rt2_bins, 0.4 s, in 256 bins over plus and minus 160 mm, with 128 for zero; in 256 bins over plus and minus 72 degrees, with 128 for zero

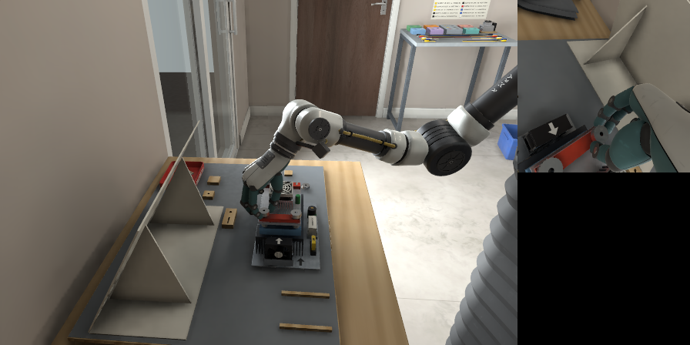R 583 -289 952, -1 1 -100, 97 25 -1, 16, tips 15 31 124, 23 62 125, 6 62 125, -10 40 63, -21 39 57. Base. Camera 728 378 1466, -17 -84 -52, -98 21 -2

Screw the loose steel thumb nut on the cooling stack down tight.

0 128 128 128 127 128 50 252 128 128 128 128 128 128 128 128 128 128 128 125 128 128 125 128 128 128
